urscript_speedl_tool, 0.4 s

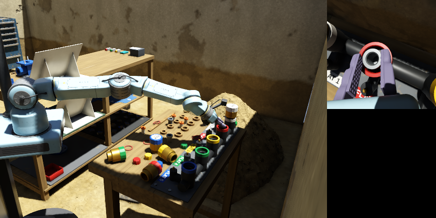R 287 566 1098, 79 61 3, 4 0 -100, 29. Base. Camera 674, 1 41 91, 100 -3 0

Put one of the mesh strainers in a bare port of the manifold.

speedl(in_tool([-0.001, 0.002, 0.001, 0.01, 0.00, 0.02]), a=5)
rq_move(98)
set_base([0.000, 0.000, 0.000])
